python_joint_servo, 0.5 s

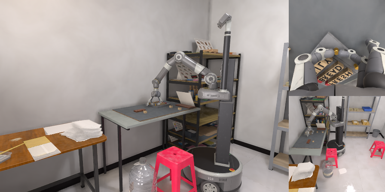R joints -5 49 -11 93 3 44 -40, 656 -30 40, 3 0 -100, 96 26 3, 10, tips 0 -19 156, 30 94 177, 0 14 158, -30 95 176. Torso joints 742. Base. Camera 27 1887 491, 37 -91 -17, -93 -37 -1
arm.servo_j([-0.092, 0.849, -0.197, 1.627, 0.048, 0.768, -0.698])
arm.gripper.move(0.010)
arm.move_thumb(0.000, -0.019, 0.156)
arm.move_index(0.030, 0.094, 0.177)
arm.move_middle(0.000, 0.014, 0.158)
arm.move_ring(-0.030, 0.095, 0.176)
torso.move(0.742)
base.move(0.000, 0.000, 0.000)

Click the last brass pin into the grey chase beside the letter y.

arm.servo_j([-0.089, 0.853, -0.196, 1.627, 0.045, 0.774, -0.700])
arm.gripper.move(0.000)
arm.move_thumb(0.000, -0.004, 0.149)
arm.move_index(0.030, 0.095, 0.177)
arm.move_middle(0.000, -0.010, 0.145)
arm.move_ring(-0.030, 0.096, 0.176)
torso.move(0.741)
